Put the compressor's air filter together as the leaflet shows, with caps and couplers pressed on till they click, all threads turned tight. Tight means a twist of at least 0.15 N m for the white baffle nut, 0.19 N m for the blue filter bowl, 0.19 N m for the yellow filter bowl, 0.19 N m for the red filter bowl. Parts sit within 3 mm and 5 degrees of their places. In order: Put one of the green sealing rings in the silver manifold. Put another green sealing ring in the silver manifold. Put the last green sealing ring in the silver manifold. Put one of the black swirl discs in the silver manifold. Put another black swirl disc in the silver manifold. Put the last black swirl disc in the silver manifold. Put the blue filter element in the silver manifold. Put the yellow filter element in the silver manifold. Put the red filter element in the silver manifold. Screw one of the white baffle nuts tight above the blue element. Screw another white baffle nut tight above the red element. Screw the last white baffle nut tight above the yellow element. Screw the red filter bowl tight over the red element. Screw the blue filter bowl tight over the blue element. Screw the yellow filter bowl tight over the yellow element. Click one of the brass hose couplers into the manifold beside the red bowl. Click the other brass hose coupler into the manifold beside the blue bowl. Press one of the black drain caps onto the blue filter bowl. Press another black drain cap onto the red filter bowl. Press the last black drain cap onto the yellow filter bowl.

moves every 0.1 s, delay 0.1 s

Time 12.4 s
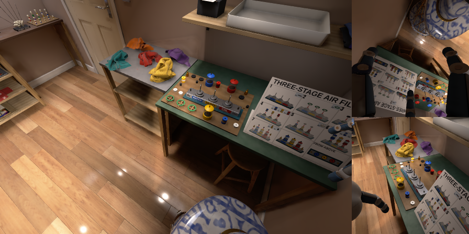C551 R602583283500600500415500553142t500418647i571541647m429541647e550531223

hold
B501502500
B504508500
B508516501
B512525501
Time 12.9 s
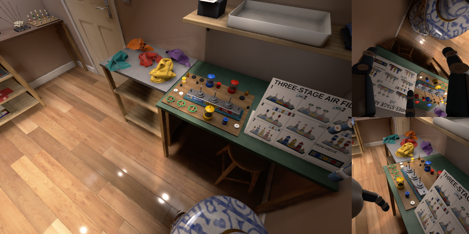C551 R602583283500600500415500553142t500418647i571541647m429541647e550531223

B516532501
B520539502
B523545502
B525550502
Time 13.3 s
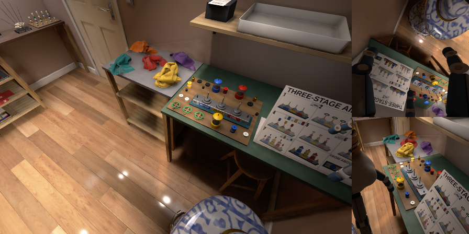C551 R602583283500600500415500553142t500418647i571541647m429541647e551531221

B527554502
B529558502
B530561502
B531562503
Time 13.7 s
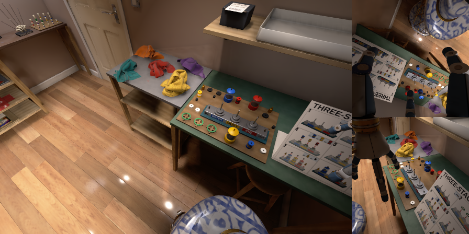C551 R602583283500600500415500553142t500418647i571541647m429541647e552531220

B530561503
B529559502
B529558502
B528554502
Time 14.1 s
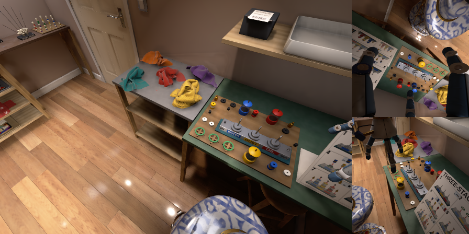C551 R602583283500600500415500553142t500418647i571541647m429541647e552531220

B525550502
B522545502
B519539502
B516532501
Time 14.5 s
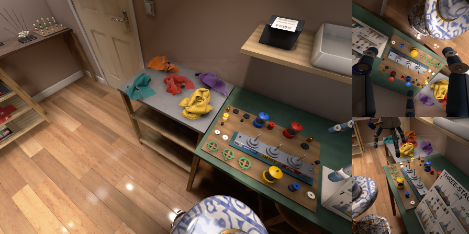C551 R602583283500600500415500553142t500418647i571541647m429541647e551531221

B512524501
B508516501
B504508500
hold
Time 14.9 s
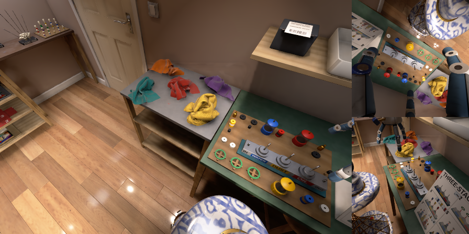C551 R602583283500600500415500553142t500418647i571541647m429541647e550531223

hold
hold
hold
R496505503500499500500t500503500i497499500m503499500
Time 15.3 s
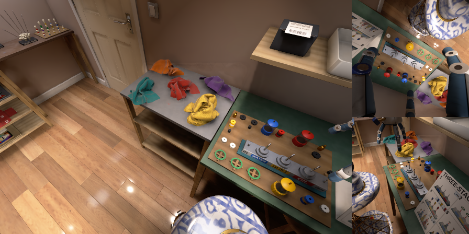C551 R602583283500600500415500553142t500418647i571541647m429541647e550531223

R491513508500497500500t500509500i493496500m507496500
R480527520500493500500t500512500i490494500m510494500
R469541530500489500500t500510500i491494500m509494500
R462549536500488500500t500508500i491495500m509495500
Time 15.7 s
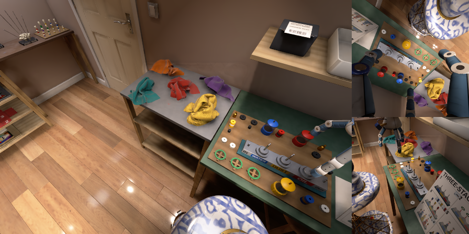C551 R596592290500600500411500546127t500429647i562536647m438536647e550531224

R462552535501488500500t500506500i491495500m509495500
R472552526501491500500t500505500i491495500m509495500
R483552515501494500500t500505500i491495500m509495500
R492552507t500507500i491495500m509495500
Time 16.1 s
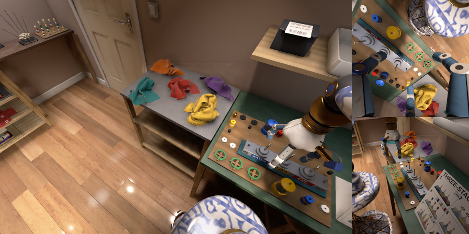C551 R582614303501600499405501531106t500437647i551530647m449530647e550530231

R498552502t500508500i491494500m509494500
R501553499t500508500i490494500m510494500
R501552499t500508500i491495500m509495500
R500550499t500508500i496498500m504498500
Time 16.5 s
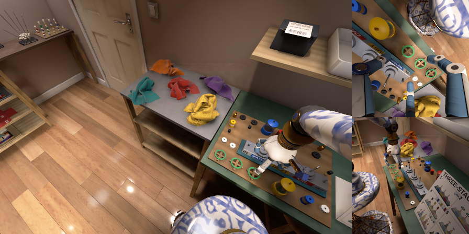C551 R581638304500600500405500530082t500446647i541523647m459523647e551531242

R500546499500500500500t500508500i497498500m503498500
R501532499t500501500i499499500m501499500
R501517499t500502500i493496499m507496499
R500506499t500502500i499500500m501500500
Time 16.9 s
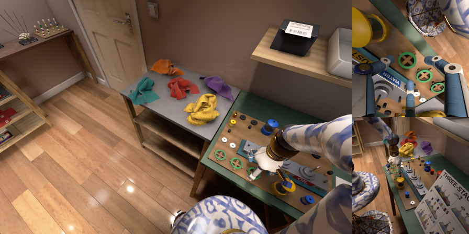C551 R581655303500600499405500530072t500453647i537521647m463521647e552533256

R500502500t500505500
Rt500501500i501501500m499501500
Rt500503500i501501500m499501500
hold
Ri501500500
hold
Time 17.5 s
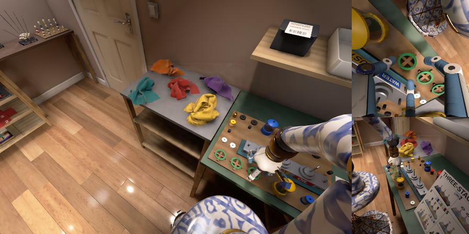C551 R581656304500600500405500530067t500458647i536521647m464521647e552533257

hold
R501499502
R503499504
R504499504
R504499504
hold
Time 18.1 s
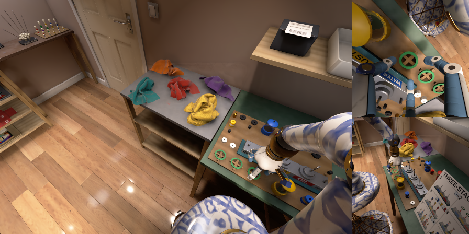C551 R582655305500600500405500530067t500458647i536521647m464521647e553534258

R501500501
hold
hold
hold
R500509500
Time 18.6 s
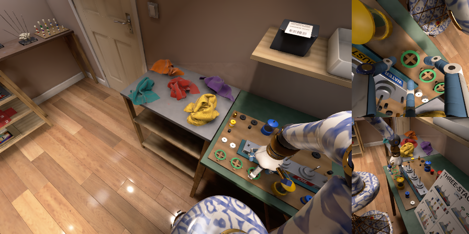C551 R583655306500600500405500530067t500458647i536521647m464521647e553534259

R500518499
R501519499
R501515500
R500509500
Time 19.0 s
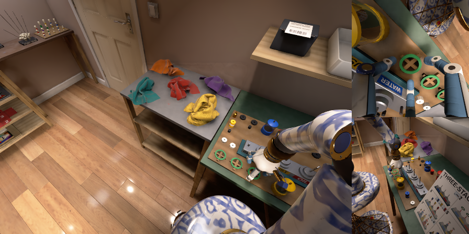C551 R583662305500600500405500530067t500458647i536521647m464521647e554536264

R500504500
hold
hold
Rt500504500i497499500m503498500
Rt500509500i492496500m507495500
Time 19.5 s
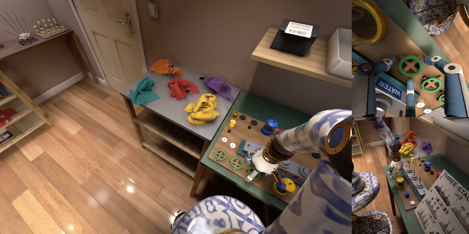C551 R583664306500600500405500530067t500458647i536521647m464521647e555537266

Rt500503499i497498499m503498499
Rt500506498i492495498m508495498
Rt500505500i497498500m503498500
Rt500501500i500500501m503498500
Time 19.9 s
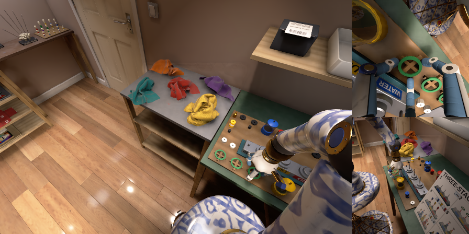C551 R583664306500600500405500530053t500464646i530517646m471517646e555537266

Ri499499500
Rt500503499i493495498m504498499
Rt500507498i489493496m508496497
Ri491494497
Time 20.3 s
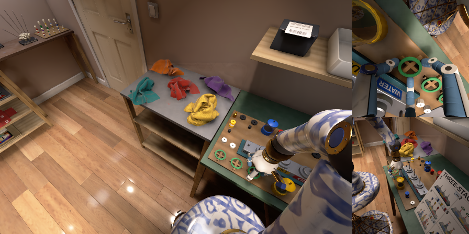C551 R583664306500600500405500530049t500466646i528517646m474515646e555537266

Rt500508498i492495498m508495498
hold
hold
Ri491494497
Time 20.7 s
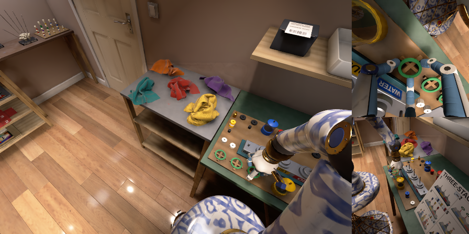C551 R583664306500600500405500530047t500467646i527517646m475515646e555537266

hold
hold
R500496500
R500491500
R500479500
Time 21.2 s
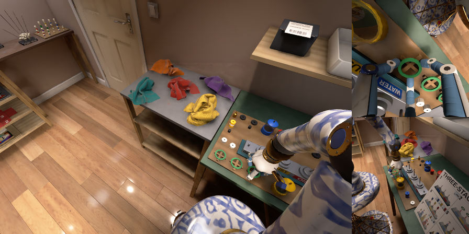C551 R583662305500600500405500530047t500467646i527516646m474514646e555536266

R501467501
R503459506
R508456513
R515455525500501500500
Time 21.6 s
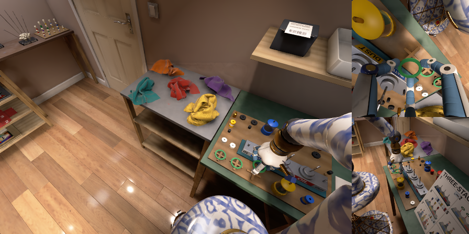C551 R584647307500600500405500530047t500467646i527516646m474514646e553533256

R521458535
R523472537e502507526
R520488534
R514500523500501500500
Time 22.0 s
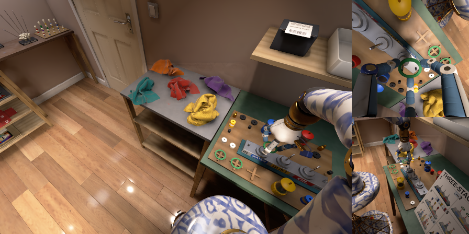C551 R592632321500600500405500531047t500467646i527516646m474514646e553534259

R508507511
R503506504
hold
hold
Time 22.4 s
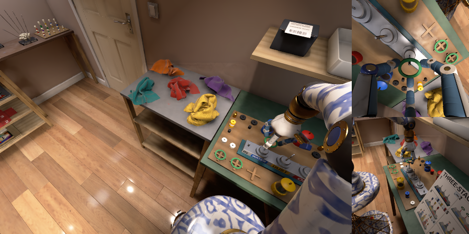C551 R595634326500600500405500532047t500467646i527516646m474514646e554537266

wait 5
Ri492494497m508496497
R500503499
R501509498
R501518497
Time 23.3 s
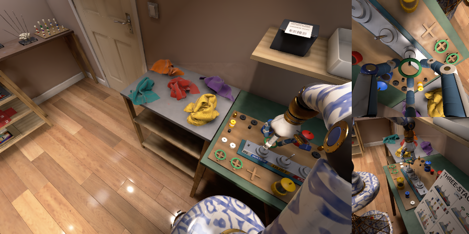C551 R595635326500600500405500532047t500467646i527516646m475515646e554536266

R501527498
R500530500
R500527500
R500520499
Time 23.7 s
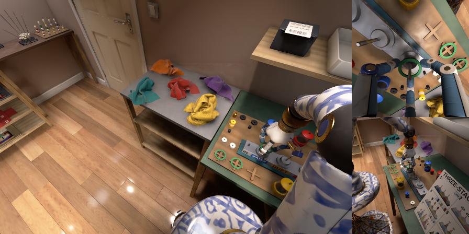C551 R596647325500600500405500532047t500467646i527516646m475515646e556539271

R500513499
R500508500
R500505500
hold
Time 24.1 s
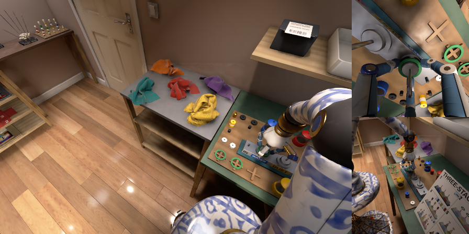C551 R596652325500600500405500532047t500467646i527516646m475515645e557540274

hold
Rt500504499i495497499m504498499
Rt500501500i499500500m501500500
Rt500499500i501500500m499500500
Rt500498500i501501500m499501500
Rt500498500i502501500m498501500
Rt500497500i502501500m498501500
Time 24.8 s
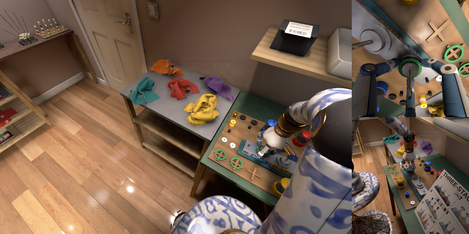C551 R596652325500600500405500532050t500465646i529517646m473516645e557541274

Ri503501500m497501500
R500500500t500499500i502501500m498501500
Ri502501500m497502500
Rm497502501
hold
Ri501500500m498501501
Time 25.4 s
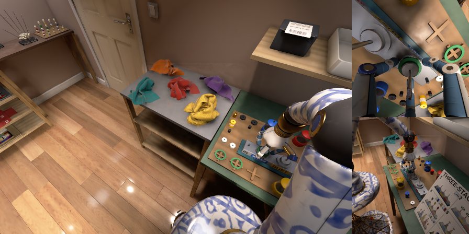C551 R596652325500600500405500532058t500462646i532519647m468518646e557541275

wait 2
R499495500
R496489499t500497500i502501500m497502500
R485481495t500496500i503502500m496502500
R473477491500499500500
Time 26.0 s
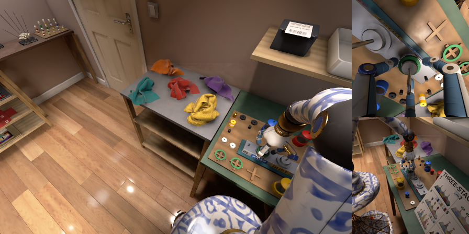C551 R595650325500600500405500532060t500462646i533519647m467519647e556540273

R461486487i502501500
R454502485
R455518486499499501500
R462526487
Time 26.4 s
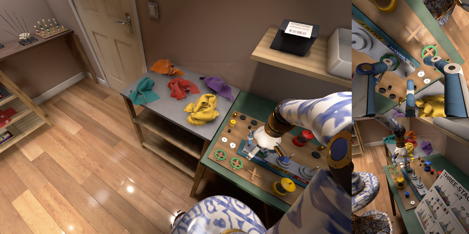C551 R579645320501600501405500531066t500459646i535520646m464520647e551534261

R475522491
R487513496
R495506499
hold
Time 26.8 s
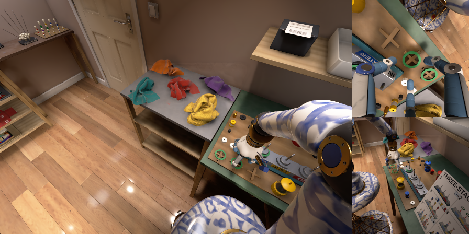C551 R567654316500600500405500530066t500459646i536521646m464520647e548535262

R500500499
hold
hold
hold
R500509501
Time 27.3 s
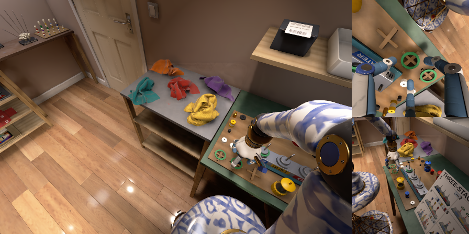C551 R567655316500600500405500530066t500459646i536521646m464520647e548535263

R500518502
R499520502e497507517
R499516501e496506514
R500510500
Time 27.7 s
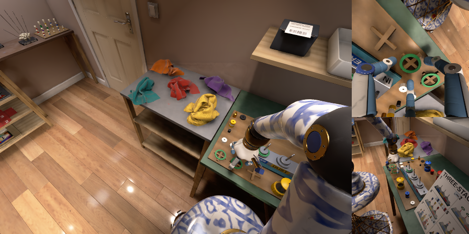C551 R567661316500600499405500530066t500459646i536521646m464520647e548537268

R501504500
hold
hold
Rt500502500i498499500m502499500
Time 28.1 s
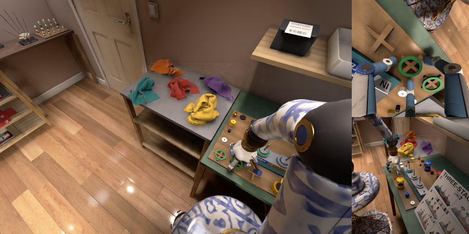C551 R567664316500600500405500530066t500459646i536521646m464521647e548538270

Rt500508500i493496500m507496500
Rt500501500i498499500m502499500
Rt500505499i494496499m507496499
Rt500508498i489494497m511494497
hold
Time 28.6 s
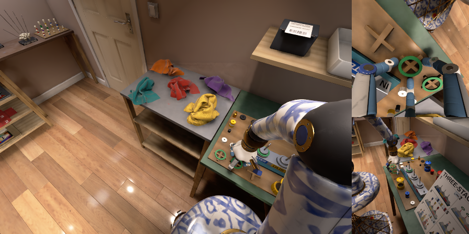C551 R567664316500600500405500530057t500463646i531518646m468518646e548538270

Rt500498501i501501501m499501501
Rt500501500i498499500m502499500
Rt500505499i494496498m506496498
Rt500507498i491495497m509495497
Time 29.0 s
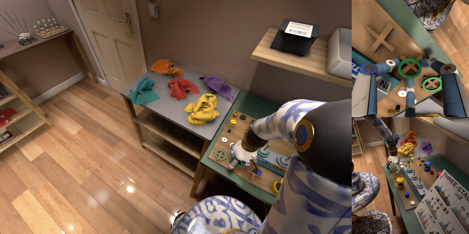C551 R567664316500600500405500530050t500466646i528516646m472516646e547538270

Rt500507498i491495497m509495497
hold
hold
R500496500
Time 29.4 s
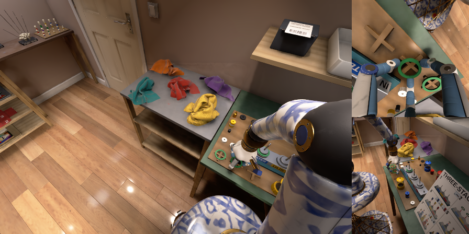C551 R567664316500600500405500530047t500467646i527516646m474515646e548538270

R501490500
R505477500
R512465500
R527458498500501500500
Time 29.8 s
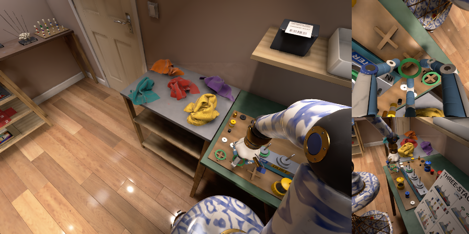C551 R568656316500600500405500530047t500467646i527516646m474515646e548536266

R541455498
R550455497500502500500
R554459496
R556470496499502499500
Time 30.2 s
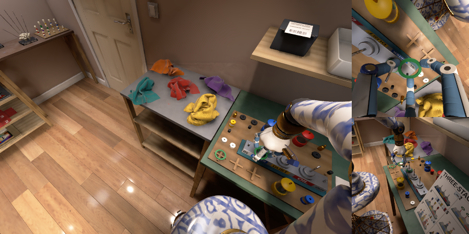C551 R586637315499600501405499532047t500467646i527516646m474515646e551533256

R556483497499503499500
R551495497
R542502497500501500500
R528507498
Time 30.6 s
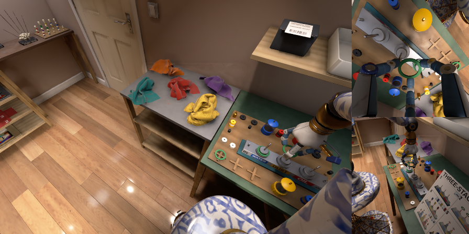C551 R609631314499600500406500535047t500467646i527516646m474515646e557535261

R515509499500501499500
R505506499
hold
hold
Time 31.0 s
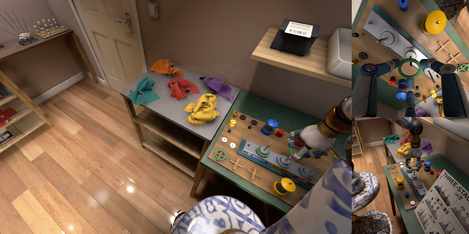C551 R615634313500600500407500536047t500467646i527516646m474515646e560537265

hold
hold
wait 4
R499508500e498501505
R498517500
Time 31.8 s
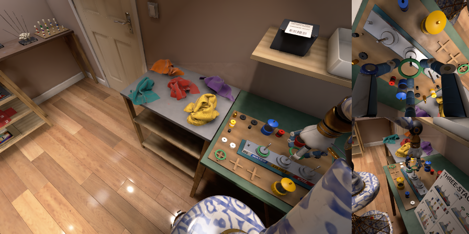C551 R615634313500600500407500536047t500467646i527516646m474515646e560537265

R498525500
R500529499
R500528499
R499524500
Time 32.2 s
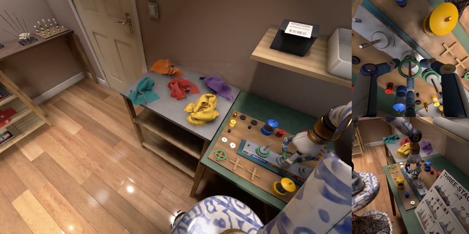C551 R614646313500600499407500536047t500467646i527516646m474515646e561539270

R500516500
R500510499
R500505500
R500502500i492494498m508496498
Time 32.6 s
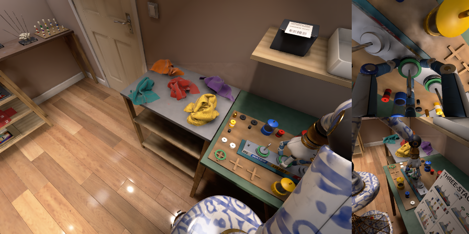C551 R614652313500600500407500536047t500467646i527516646m474515645e563541274

R500501500
hold
R500501500
hold
Rt500505499i493496498m506497499
Rt500502500i498499500m502499500
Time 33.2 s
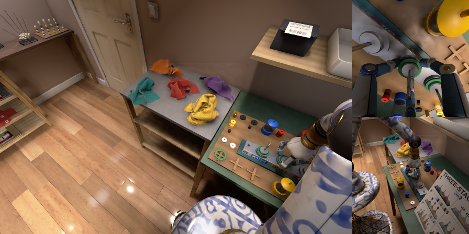C551 R614652313500600500407500536047t500467646i527515646m474515646e563541274

Rt500499500i501500500m499500500
Rt500499500i501501500m499500500
Rt500498500i502501500m498501500
Rt500498500i502501500m498501500
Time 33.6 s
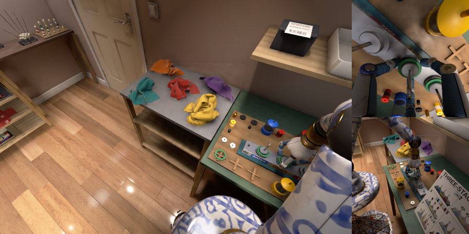C551 R614652313500600500407500536050t500465646i529516646m472516646e563541274

Rt500497500i502501500m498501500
hold
Rt500499500i502501500m498501500
Ri502501500m497502500
Ri502501500
hold
Ri501501500
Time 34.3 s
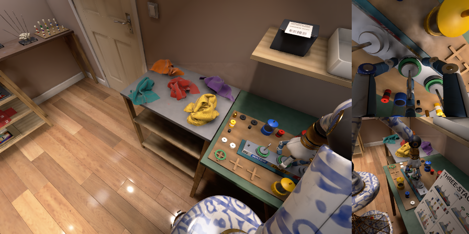C551 R614653313500600500407500536059t500462646i532518646m468519646e563541274

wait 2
R500495500
R500487500t500496500i503502500m497502500
R498472500500501500500m496502500
R494460501500503500500
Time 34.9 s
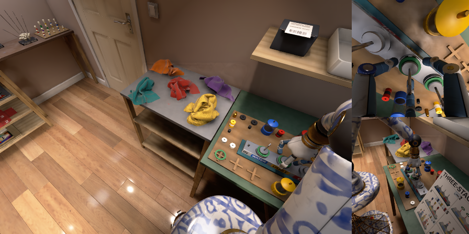C551 R614650313500600500407500536061t500462646i533519646m467519646e563541273

R480456503500509500500
R465459506500516500500
R451472508500521500500
R443487509500525501500
